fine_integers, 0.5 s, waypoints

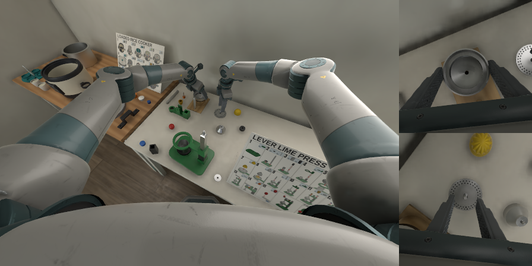R 735 -116 61, 0 -1 -100, -98 -19 0, 45. L 838 27 75, 35 -29 -89, -64 -77 0, 95. Base. Camera 128 3 706, 53 2 -85, 4 -100 0
73463,-11587,6119,24247,-19908,67,4483,83837,2673,7451,27380,-9850,6533,9463,0,0,0

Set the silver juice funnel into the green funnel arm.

73453,-11571,6143,24242,-19907,83,4483,81476,3086,18717,26329,-11776,6310,8871,2,3,-1
